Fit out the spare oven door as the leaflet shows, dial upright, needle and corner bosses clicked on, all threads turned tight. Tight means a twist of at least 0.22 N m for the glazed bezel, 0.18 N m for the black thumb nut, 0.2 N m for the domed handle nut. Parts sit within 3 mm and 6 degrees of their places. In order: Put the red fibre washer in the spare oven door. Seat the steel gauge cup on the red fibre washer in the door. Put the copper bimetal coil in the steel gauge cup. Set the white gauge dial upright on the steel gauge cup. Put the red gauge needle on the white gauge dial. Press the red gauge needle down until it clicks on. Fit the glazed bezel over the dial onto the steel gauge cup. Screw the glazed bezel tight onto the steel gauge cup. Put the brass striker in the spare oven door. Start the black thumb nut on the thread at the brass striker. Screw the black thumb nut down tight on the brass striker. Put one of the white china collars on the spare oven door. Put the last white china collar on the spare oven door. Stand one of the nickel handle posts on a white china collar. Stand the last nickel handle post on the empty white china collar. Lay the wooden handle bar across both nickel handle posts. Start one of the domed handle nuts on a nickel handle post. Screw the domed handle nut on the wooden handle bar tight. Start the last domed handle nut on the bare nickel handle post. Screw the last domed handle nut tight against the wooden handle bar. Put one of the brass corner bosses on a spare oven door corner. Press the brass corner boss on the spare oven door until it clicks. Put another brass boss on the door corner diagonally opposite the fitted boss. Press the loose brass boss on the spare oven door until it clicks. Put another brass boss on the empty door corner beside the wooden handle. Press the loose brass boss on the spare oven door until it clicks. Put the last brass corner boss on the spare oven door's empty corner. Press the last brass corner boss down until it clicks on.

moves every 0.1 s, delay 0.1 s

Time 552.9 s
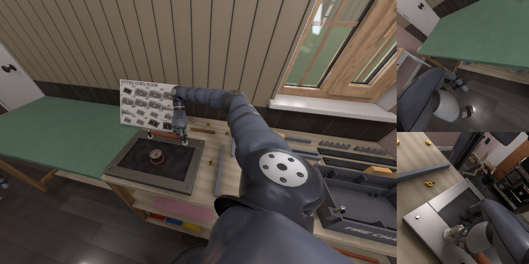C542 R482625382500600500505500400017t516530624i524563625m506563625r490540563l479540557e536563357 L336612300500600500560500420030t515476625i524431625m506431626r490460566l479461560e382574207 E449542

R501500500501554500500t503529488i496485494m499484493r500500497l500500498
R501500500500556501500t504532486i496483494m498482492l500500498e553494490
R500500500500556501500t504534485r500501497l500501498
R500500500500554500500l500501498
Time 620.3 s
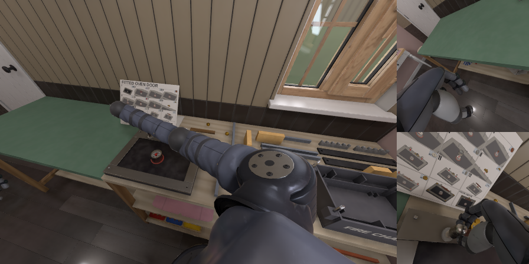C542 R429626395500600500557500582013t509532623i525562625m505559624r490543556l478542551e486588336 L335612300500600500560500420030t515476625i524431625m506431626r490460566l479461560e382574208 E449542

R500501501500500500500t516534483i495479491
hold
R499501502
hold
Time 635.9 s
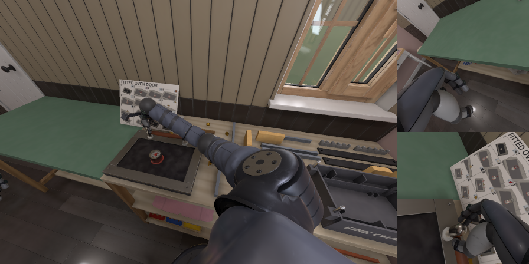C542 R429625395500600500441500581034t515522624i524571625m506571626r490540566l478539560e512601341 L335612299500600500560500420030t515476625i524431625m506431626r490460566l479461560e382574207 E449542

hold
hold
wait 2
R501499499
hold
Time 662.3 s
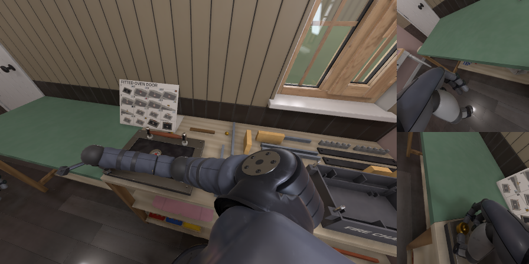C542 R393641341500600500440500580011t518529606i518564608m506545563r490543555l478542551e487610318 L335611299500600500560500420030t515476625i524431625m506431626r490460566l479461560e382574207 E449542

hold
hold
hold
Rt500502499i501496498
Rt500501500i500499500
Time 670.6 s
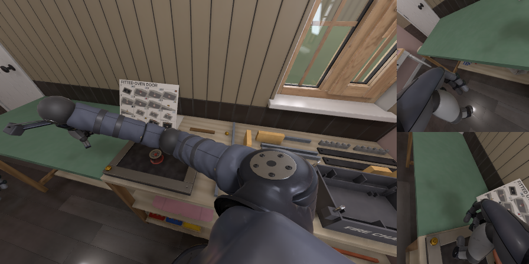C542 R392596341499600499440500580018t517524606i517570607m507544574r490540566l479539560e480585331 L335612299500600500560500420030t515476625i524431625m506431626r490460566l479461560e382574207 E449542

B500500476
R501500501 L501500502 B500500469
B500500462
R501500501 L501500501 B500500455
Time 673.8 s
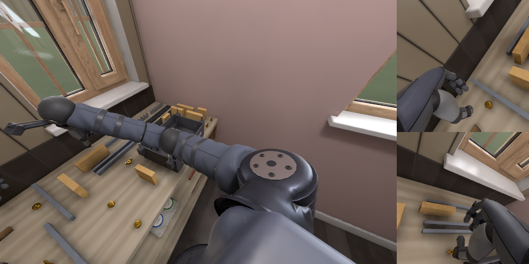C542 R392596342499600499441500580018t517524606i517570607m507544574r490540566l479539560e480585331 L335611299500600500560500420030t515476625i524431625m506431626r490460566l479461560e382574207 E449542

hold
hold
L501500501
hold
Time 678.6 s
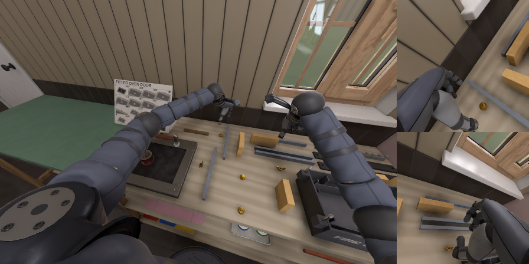C542 R592597351500600501567500575018t517524606i517570607m507544574r490540566l479539560e601586266 L542613399500600500434500425050t515499624i515411624m506457574r490460566l479461560e457575340 E528542

R519504456 L531509457500499500500t501488484i501511485
R519504454499499500500 L529509455t501491486i501510490
R520504454499498500500 L524509453t501491490i501503496
R520504454 L519510450500499500500t500496497i500503500
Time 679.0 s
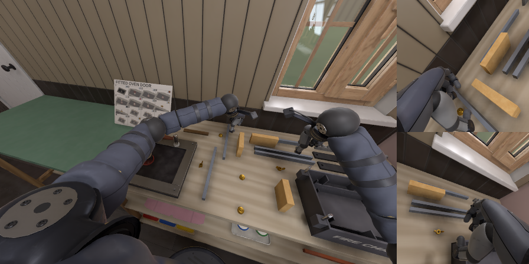C542 R600599332500600501565499576018t517524606i517570607m507544574r490540566l479539560e611592251 L554617381500600500434500425029t516485608i516425608m506457574r490460566l479461560e461579339 E528542

R520504453499498500500 L514511448t500496499
R520504453 L508511447t500497500i501505499l500500499e501510497
R521503454499498500500e519501451 L501513447t500499500i500501500l501500500
R520503454e517497448 L496516448500499501500i500499500
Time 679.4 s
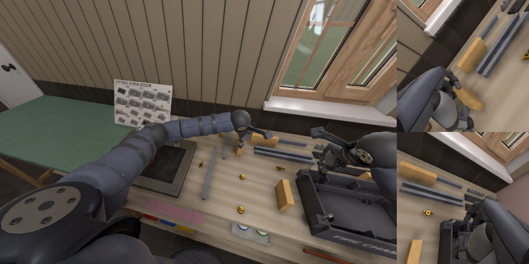C542 R609600312500600501563500577018t517524606i517570607m507544574r490540566l479539560e620595233 L559621358501600500435501424022t516480606i517428607m506457574r490460566l479461559e462584337 E528542

R520504454500499500500 L493520450
R520504454500499500500 L492524452
R520504454499498500500 L492528461499500500500
R520504455 L493531471
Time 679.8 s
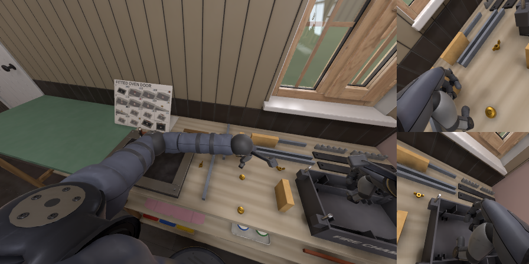C542 R617602292500600501562499579018t517524606i517570607m507544574r490540566l479539560e626594209 L556631337500600501436501423024t516480607i516426608m506457574r490460566l479461559e460591334 E528542

R518504459 L495529484
R515503464500499500500e498474448 L498523494
R512502472e496478458 L500513499
R509502480 L500505500
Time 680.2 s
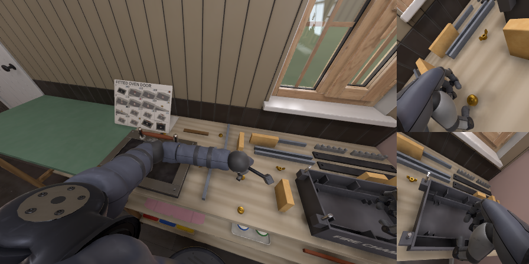C542 R625604275500600500561500580018t517524606i517570607m507544574r490540566l479539560e626584183 L554642332500600500436500423024t516480607i516426608m506457574r490460566l479461559e459598331 E528542

R505501490
hold
hold
R500500500
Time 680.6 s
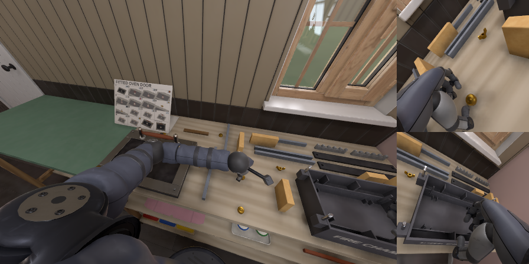C542 R626604271500600501561500580018t517524606i517570607m507544574r490540566l479539560e625579175 L554642331500600500436500423024t516480607i516426608m506457574r490460566l479461559e459599331 E528542

L500501500
L500509500
L500518499e500504497
L500521500
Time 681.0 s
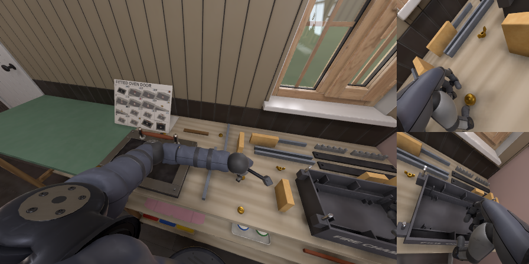C542 R626604271500600500561500580018t517524606i517570607m507544574r490540566l479539560e625579175 L554645331500600500436500423024t516480607i516426608m506457574r490460566l479461559e459599330 E528542

L500518500
L500512499
hold
hold
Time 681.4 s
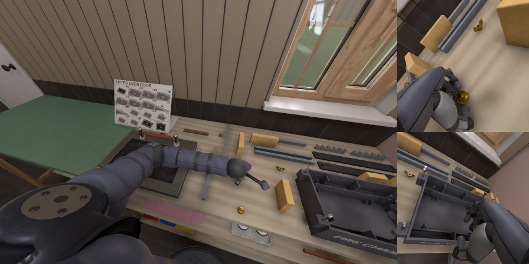C542 R626604271500600500561500580018t517524606i517570607m507544574r490540566l479539560e625579175 L554651331500600500436500423024t516480607i517427607m506457574r490460566l479461559e458602329 E528542

hold
Lt501495500i501505501
hold
hold
Lt500497500i500505500
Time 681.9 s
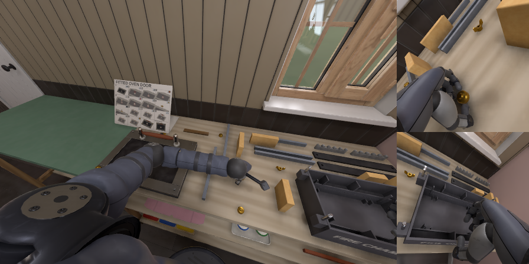C542 R626604271500600500561500580018t517524606i517570607m507544574r490540566l479539560e625579175 L554651331500600500436500423018t517476607i517431608m506457574r490460566l479461559e458602329 E528542

Li500505500
Lt500498500i500505500
Lt501497500i501505501
Lt500501500i500501500
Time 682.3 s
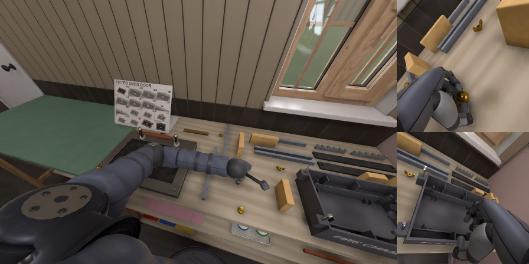C542 R626604271500600500561500580018t517524606i517570607m507544574r490540566l479539560e625579175 L554651331500600500436500423013t517474607i518435607m506457574r490460566l479461559e458602329 E528542

Lt500499499i500502499m500500499r500500499l500500499
Lt500496498i501504498m500500497r500500497l500500497
Lt500495498
Lt500495498i501505498m500500497r500500497l500500497
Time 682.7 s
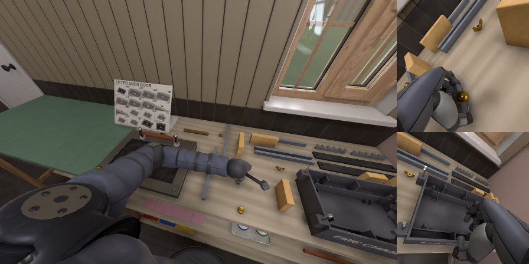C542 R626604271500600500561500580018t517524606i517570607m507544574r490540566l479539560e625579175 L554651331500600500436500423011t517473606i518436607m506457572r490460564l479461558e458602329 E528542

L499495501i500506498m500500497r500500497l500500498
L497485503m500500497l501500498
L489477510i501506498m500500497r500500497l501499498
L476476520m500500497l500499498
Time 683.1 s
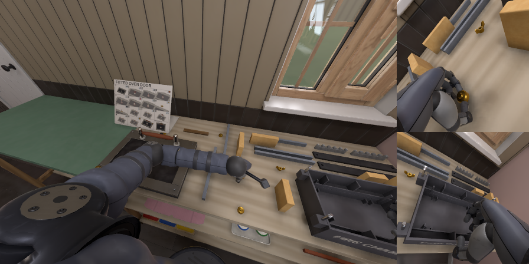C542 R626604271500600500561500580018t517524606i517570607m507544574r490540566l479539560e625579175 L553647332500600500436500423010t518471606i518436608m506457568r490460561l479460555e458601329 E528542

L465479527m500500497r500499497l500500498e464481510
L460483531m500500497l500500498e459480507
L460485533e458481503
L460488533i501507497m500499498r499499499l500499499e459481500
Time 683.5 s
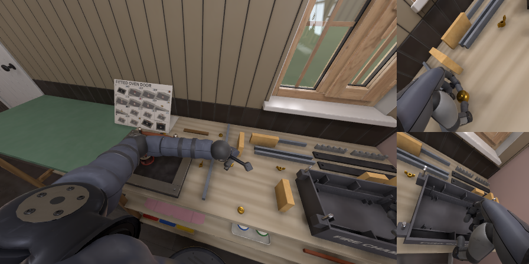C542 R626604271500600500561500580018t517524606i517570607m507544574r490540566l479539560e625579175 L539639344500600500436500423010t518471606i518436608m506457565r491459558l479460552e444593333 E528542

L459489533e460481498
L458490533e461481495
L458490533m500499499r500499499l500499499
L459491533
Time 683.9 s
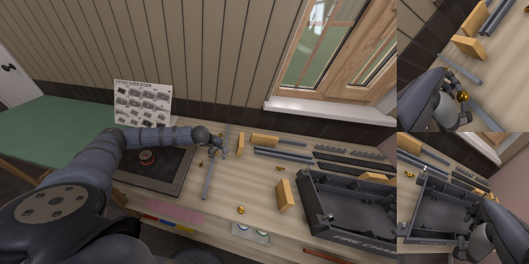C542 R626604271500600500561500580018t517524606i517570607m507544574r490540566l479539560e625579175 L521634358500600500436500423011t518471606i518436608m506456563r490458557l478459551e426585332 E528542

L459493533
L459494533
L460497531
L464502528500499500500
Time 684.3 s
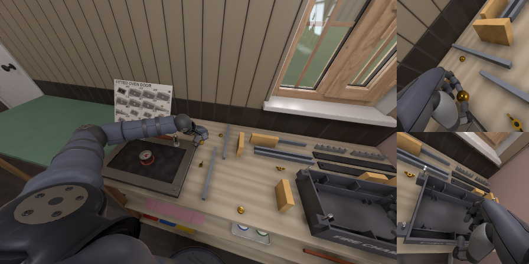C542 R626604271500600500561500580018t517524606i517570607m507544574r490540566l479539560e625579175 L504631373500600500436500423011t518471606i518436608m506455562r490458556l478458551e413578328 E528542

L473508521
L485514512
L494514505
hold
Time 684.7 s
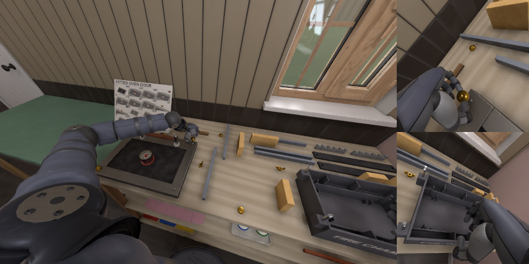C542 R626604271500600500561500580018t517524606i517570607m507544574r490540566l479539560e625579175 L494635381500600500436500423011t518471606i518436608m506455562r490458556l478458551e407577325 E528542

hold
hold
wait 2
L501500500
hold
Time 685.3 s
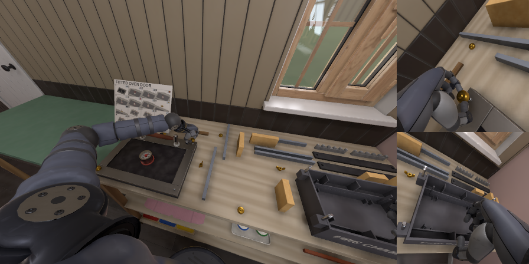C542 R626604271500600500561500580018t517524606i517570607m507544574r490540566l479539560e625579175 L494636381500600500436500423011t518471606i518436608m506455562r490458556l478458551e407577325 E528542

hold
L500499500
hold
L500500500
L500502499
L500505499
L500506500
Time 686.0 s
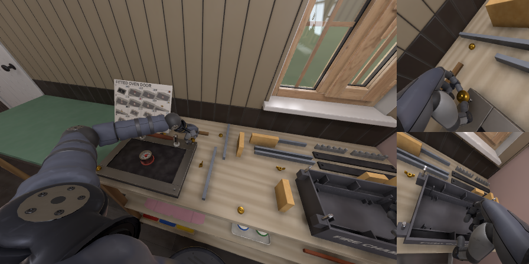C542 R626604271500600500561500580018t517524606i517570607m507544574r490540566l479539560e625579175 L494637381500600500436500423011t518471606i518436608m506455562r490458556l478458551e407577325 E528542

L500506500t499497499r500499500
L500505500e501499501
L500505499e501499501
L500505500
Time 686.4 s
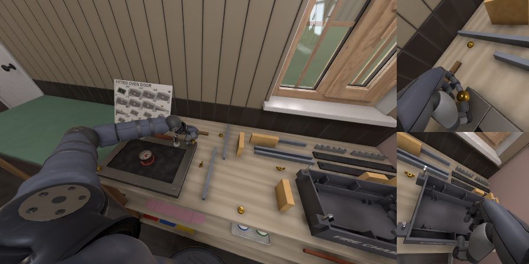C542 R626604271500600500561500580018t517524606i517570607m507544574r490540566l479539560e625579175 L494640381500600500436500423011t517471607i518436608m506455562r490457556l478458551e408578325 E528542

L500506500
L500506500
L500506500
L500505500
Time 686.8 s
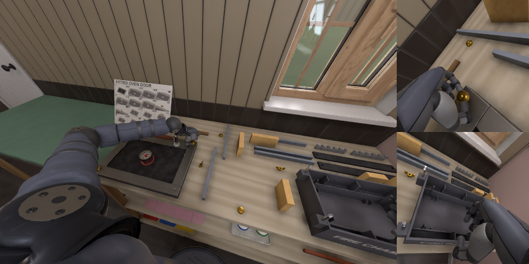C542 R626604271500600500561500580018t517524606i517570607m507544574r490540566l479539560e625579175 L494642381500600500436500423011t517471607i518436608m506455562r490457556l478458551e408579325 E528542

hold
hold
hold
Lt500499500i501503499
Lt500501500i500499500
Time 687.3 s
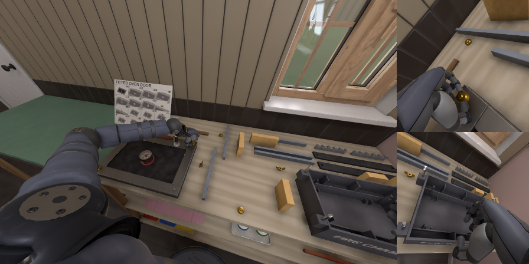C542 R626604271500600500561500580018t517524606i517570607m507544574r490540566l479539560e625579175 L494643381500600500436500423011t517472607i518436608m506455562r490457556l478458551e408579325 E528542

Lt500502500i500498500
Lt499503500i499497500
Lt499504500i499496500
Lm500500501
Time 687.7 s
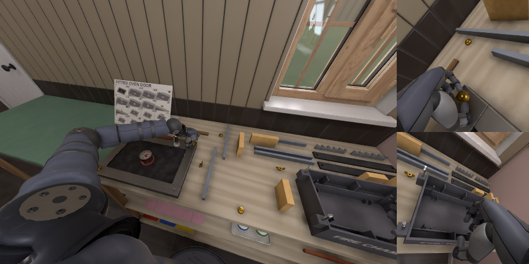C542 R626604271500600500561500580018t517524606i517570607m507544574r490540566l479539560e625579175 L494643381500600500436500423015t517474607i517434608m506455562r490457556l478458551e408579325 E528542

Lm500501505r500500503l500501501
Lt501500500i500499500m500501506r500502506l501502505
L500498500m500500506r500504505l500502504
L500496500m500500506r500502505l501501506
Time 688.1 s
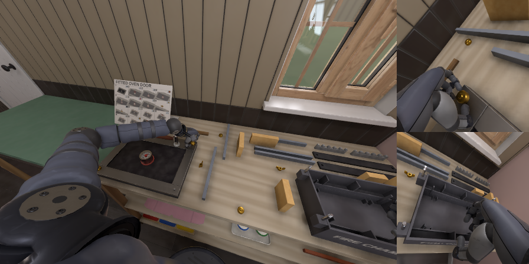C542 R626604271500600500561500580018t517524606i517570607m507544574r490540566l479539560e625579175 L494643381500600500436500423019t516477607i517430608m506456567r490458559l478459552e408579325 E528542

L499494500m500501505r500501504l500501504
L499493500m500501504r500499503l500500504
L500493500r500500502l500500502
L501493499
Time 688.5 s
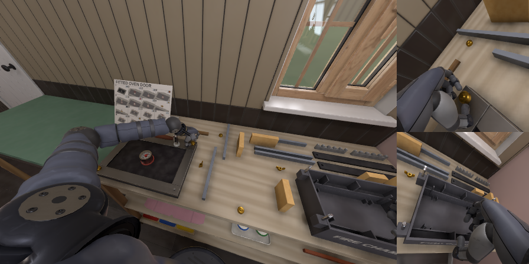C542 R626604271500600500561500580018t517524606i517570607m507544574r490540566l479539560e625579175 L494641381500600500436500423018t517476607i517430608m506457573r490460565l478461558e408578325 E528542

hold
L500498500
hold
hold
Lt500498500i500502500
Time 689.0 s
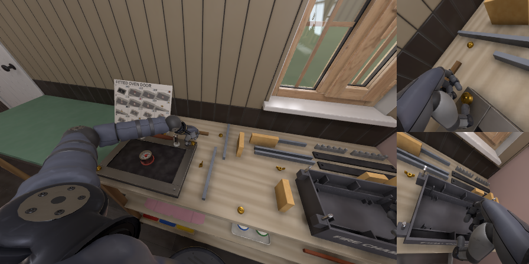C542 R626604271500600500561500580018t517524606i517570607m507544574r490540566l479539560e625579175 L494639381500600500436500423018t517476607i517430608m506457574r490460566l478461559e408578325 E528542

Lt501490500i501505500
Li501505500
Lt500492499i500505499
Lt500501499i501505500
Li501505500
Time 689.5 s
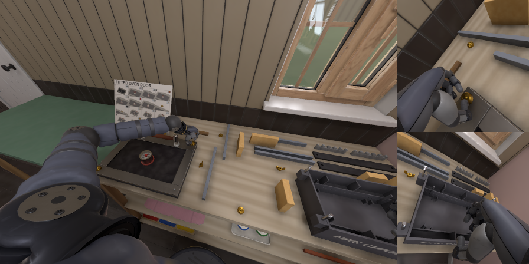C542 R626604271500600500561500580018t517524606i517570607m507544574r490540566l479539560e625579175 L494639381500600500436500423007t518468607i518435608m506457574r490460566l478461559e408578325 E528542

Lt500501500
Lt500497500i500502500
Lt500498499i500503499
Lt500501500i499500500
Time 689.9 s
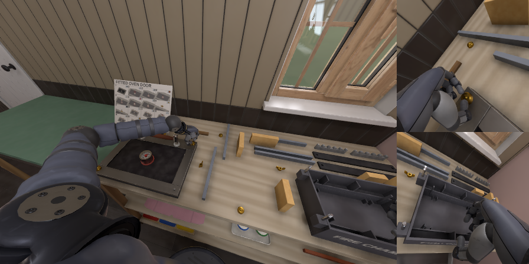C542 R626604271500600500561500580018t517524606i517570607m507544574r490540566l479539560e625579175 L494639381500600500436500423005t518468606i519440608m506457574r490460566l478461559e408578325 E528542

Lt500498499i500502499
L500501500t500499500i500499500
L500504500
L500506500t500500501
L500506500
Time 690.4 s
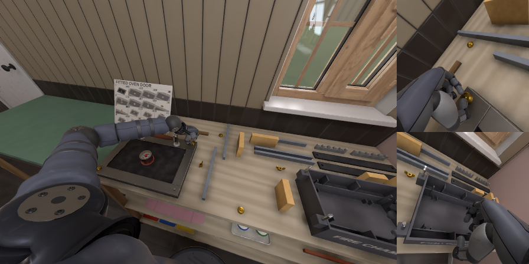C542 R626604271500600500561500580018t517524606i517570607m507544574r490540566l479539560e625579175 L494640381500600500436500423002t518466606i518441607m506457574r490460566l478461559e408578325 E528542

L500507500
L500509500
L499511500i499499501
L499514500i499499502
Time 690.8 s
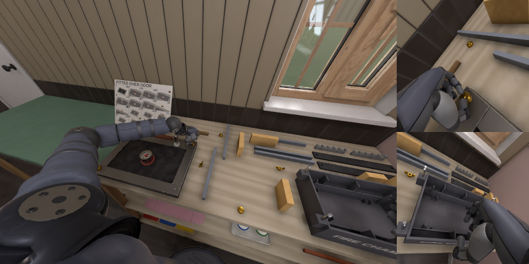C542 R626604272500600500561500580018t517524606i517570607m507544574r490540566l479539560e625579176 L494641381501600501436501423002t517466605i519441607m506457574r490460566l478461559e408579326 E528542

L499516500t501499501i500500501
L499518500t501496500i500503500m500500498r500500499l500500499
L499520500t501493498i501506498m500500497r500500497l501500497
L500521500t502490497i502509497m500500497
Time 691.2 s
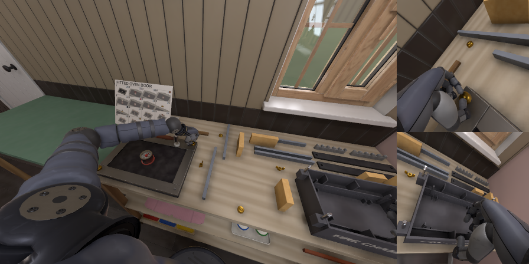C542 R626604272500600501561500580018t517524606i517570607m507544574r490540566l479539560e625579176 L494641382501600501436502423002t517465604i519441606m506457574r490460566l478461559e408579326 E528542

L500523500t502489497i502509497m500500497r500500497l501499497
L501503503499500500500t502487496i502511496m500500497r500500497l501500498
Lm500500497l500500498
Li501511495m500500497r500500497l500500498
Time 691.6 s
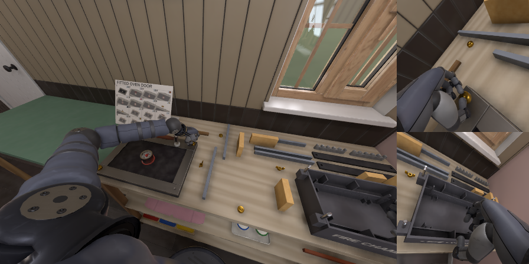C542 R626604272500600501561499580018t517524606i517570607m507544574r490540566l479539560e626579176 L494641382502600501437502423000t518464604i520442605m507456569r490460562l479460556e408579326 E528542

Lt501486494i500510495m500500497l500500498
Lt501485493m500500497r500499497l500499498
Lt502485493i501511495m500500497l500499498
L501505503t502488495i502508496
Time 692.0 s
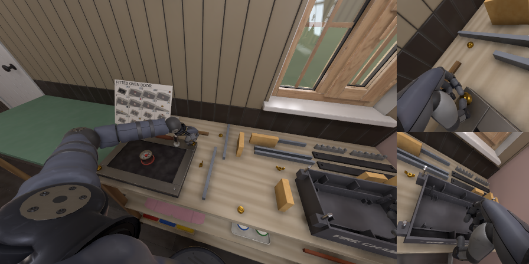C542 R626604272500600500561500580018t517524606i517570607m507544574r490540566l479539560e625579176 L494641382502600501436502423000t517465605i519444606m507456566r491460559l479460553e408579326 E528542

L502497503499500501500t501495498i501503498m500500501r500500501l500501500
L505487505499499501500t500501500i500499500r500501501l500501501
L517481511499497501500t500502499i499496500r500501501
L529481516499496501500t499508502i498490502m500500503r500500502l500500502
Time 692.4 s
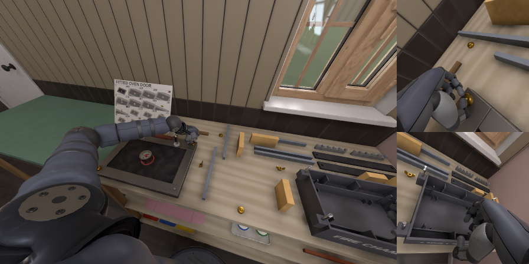C542 R626604271500600500561500580018t517524606i517570607m507544574r490540566l479539560e625579175 L495638382501600500437501423000t517464605i520446604m507456565r491460558l478460552e409578325 E528542

R500501500 L538487520500494500500t499513501i497484502m500500505r500500503l500500503
L541494523500492500500t499512501m500500506r500501503
R500500501 L543499525500492500500i499491501m500500505r500500502
L544500525501492500500t500503500m500500504r500500502l500500502e552503516
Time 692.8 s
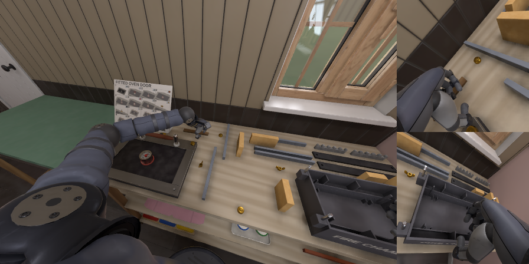C542 R626604272500600500561500580018t517524606i517570607m507544574r490540566l479539560e625579175 L510633390500600499444500417018t516477606i517430607m507457570r491460561l478460555e424581333 E528542

L544503524501492501500r500500502
L543505523501493501500
R500500499 L539510520501494500500r499500502l500500502
L531514517501495500500r499499503l501501502
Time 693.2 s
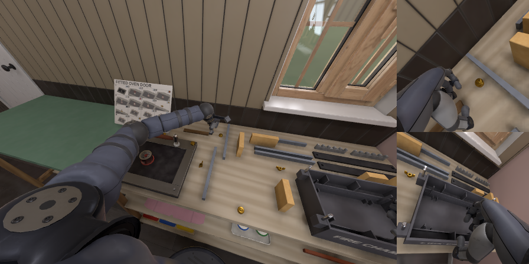C542 R626604272500600500561500580018t517524606i517570607m507544574r490540566l479539560e625579175 L529634400500600499453499412023t516479606i517427608m507457574r491461563l478460557e447582338 E528542

L519518511501497500500r500500502l501500501
L508518505501498500500r500499501l501500501
L501513501
hold
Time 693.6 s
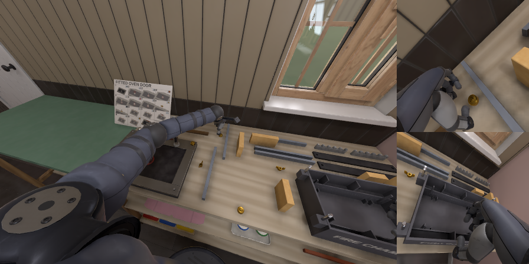C542 R626604271500600500561500580018t517524606i517570607m507544574r490540566l479539560e625579175 L538641405499600499458499409023t516479606i517427608m507457574r490460566l479461559e461584337 E528542

R500500500
hold
hold
hold
L499500501
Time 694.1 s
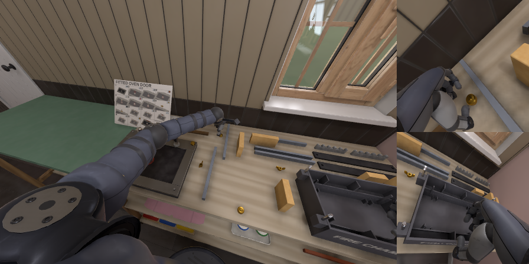C542 R626604271500600500561500580018t517524606i517570607m507544574r490540566l479539560e625579175 L538642405500600500458500409023t516479606i517427608m507457574r490460566l479461559e462585337 E528542

hold
hold
L500500500
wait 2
L500509499
L501519499
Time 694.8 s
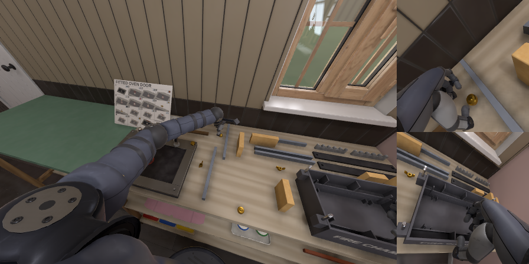C542 R626604271500600500561500580018t517524606i517570607m507544574r490540566l479539560e625579175 L538642405500600500458500409023t516479606i517427608m507457574r490460566l479461559e462585337 E528542

L501522499
L501519500
L500512500
L500504500
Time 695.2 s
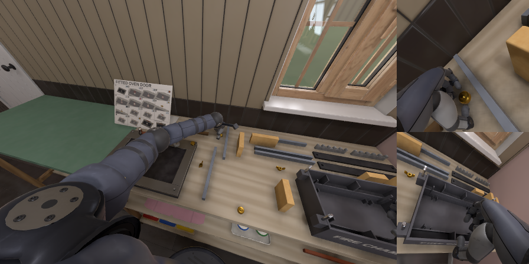C542 R626604271500600500561500580018t517524606i517570607m507544574r490540566l479539560e625579175 L538650405500600500458500409023t516479606i517427608m507457574r490460566l479461559e464588335 E528542

hold
hold
Lt501496500i500504500
Lt501495500i500505500
hold
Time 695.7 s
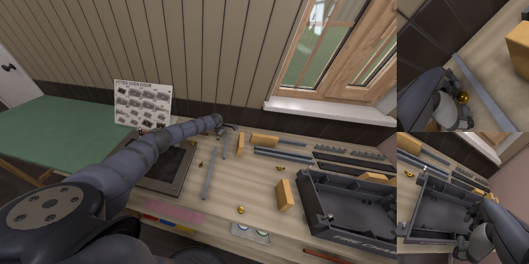C542 R626604271500600500561500580018t517524606i517570607m507544574r490540566l479539560e625579175 L538651405500600500458500409022t517479606i517427607m507457574r490460566l479461559e464589335 E528542

Li500504501
Li500504501
Lt500498500i500504501
Lt500497500i501505500
